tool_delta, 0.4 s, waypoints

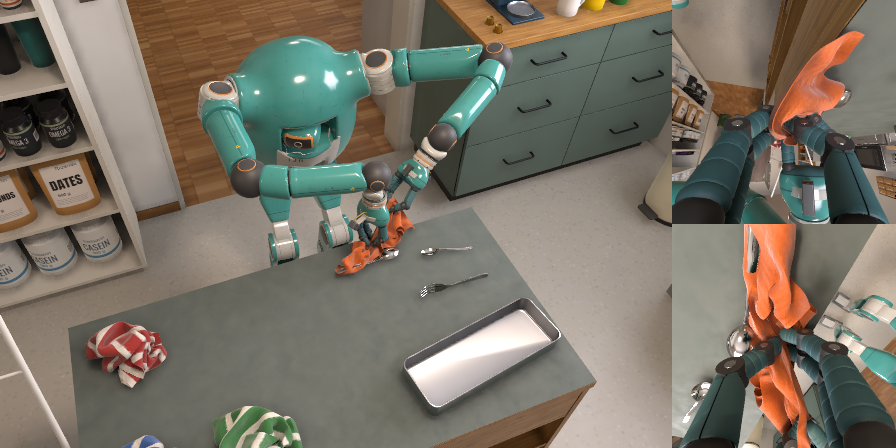R 85 1213 996, -1 100 0, -74 0 67, 0, tips 0 -8 147, 12 4 146, -12 5 147. L 129 1177 1077, -59 70 -41, 56 -1 -83, 0, tips 0 7 145, 12 -1 147, -12 -1 147. Base. Camera 2101, -1 76 66, 100 1 0

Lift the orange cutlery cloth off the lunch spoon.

R482505495500497499500t500536474i500473483m500475485 L509490488501502500500t500469479i500526483m500526483 B500500500
